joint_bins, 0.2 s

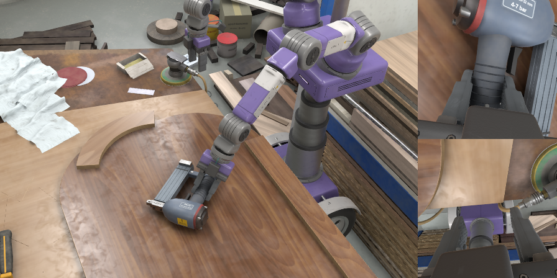R joints -15 41 -2 94 -23 53 23, 493 -84 160, 0 0 -100, 9 -100 0, 58. L joints 10 65 -21 56 5 23 21, 690 381 51, 50 12 -86, 62 -74 26, 38. Torso joints 322. Camera 1122 1291 1234, -32 -65 -69, -90 43 1

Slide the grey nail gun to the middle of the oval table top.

128 129 128 127 128 129 128 157 129 133 127 121 128 132 130 146 128
